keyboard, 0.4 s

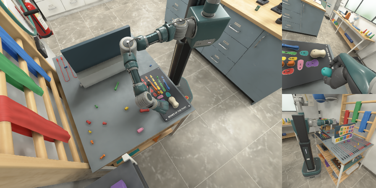R 111 817 350, 2 98 17, 100 -1 -10, 13, tips 15 27 124, 15 67 125, 7 43 66, -9 40 58, -21 40 53. Base. Camera 1692, -2 88 48, 100 2 0

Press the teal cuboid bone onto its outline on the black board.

> d47 f3 w86 k1 q18 x13 middle 0 1 -2 ring -1 1 0 little 0 1 -2
